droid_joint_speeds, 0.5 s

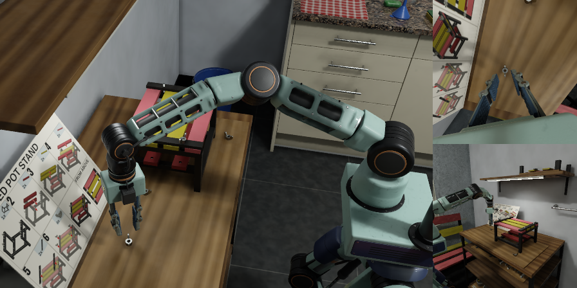R joints 9 67 52 60 130 -72 92, 659 159 87, 0 0 -100, -82 -57 0, 36. Torso joints 378. Base. Camera 344 955 1064, 9 -77 -64, -99 -16 5

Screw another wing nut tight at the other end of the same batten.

[-0.03, 0.06, -0.10, 0.02, 0.02, 0.12, 0.43, 0.74, 0.000, 0.000, 0.000, 0.000]
